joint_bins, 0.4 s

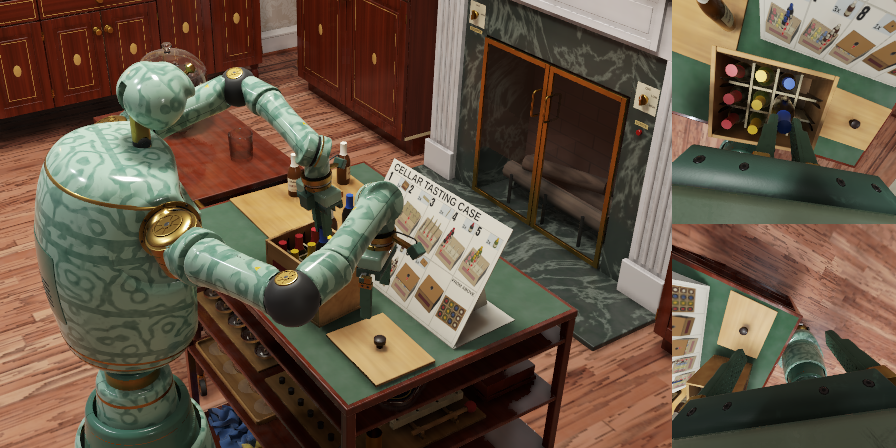R joints 121 75 -101 113 -122 121 -137, 420 -383 1040, 0 0 -100, -72 -70 0, 110. L joints 116 5 -105 91 127 -92 124, 473 -29 986, 12 3 -99, 23 -97 0, 18. Torso joints 292. Base. Camera -286 -1653 2072, 38 77 -51, 90 -44 0

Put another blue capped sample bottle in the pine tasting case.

128 128 128 128 128 128 128 255 109 125 118 127 102 143 128 1 128 128 128 128
